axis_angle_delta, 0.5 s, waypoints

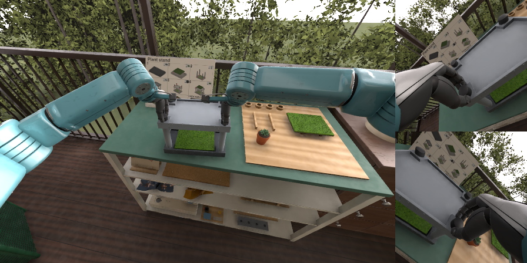R 577 -103 205, 0 0 -100, 99 -13 0, 25, tips 16 27 124, 24 66 125, 7 67 125. L 597 132 203, 0 0 -100, -100 3 0, 24, tips 15 -28 124, 24 -68 126, 6 -68 125. Base. Head 0 44. Camera 141 0 556, 72 0 -69, 0 -100 0

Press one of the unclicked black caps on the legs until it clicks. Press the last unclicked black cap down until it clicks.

right position: 0.0 0.0 0.4; gripper: 1.0; thumb: 0.0 0.3 -0.1; index: 0.0 -0.2 0.0; middle: 0.0 -0.2 -0.1
left position: 0.0 0.0 0.0; gripper: 0.9; thumb: 0.0 -0.4 -0.1; index: 0.0 0.3 -0.1; middle: 0.0 0.2 -0.1
base: 0.0 0.0 0.0
